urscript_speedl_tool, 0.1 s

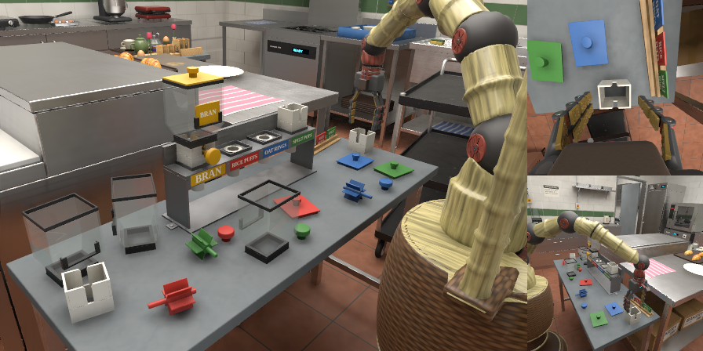R 382 459 1435, 0 100 -1, -70 1 71, 92. Base. Camera 566, 1 43 90, 100 -3 0

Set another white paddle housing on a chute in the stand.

speedl(in_tool([0.008, 0.001, 0.046, 0.00, 0.00, 0.00]), a=5)
rq_move(77)
set_base([0.000, 0.000, 0.00])
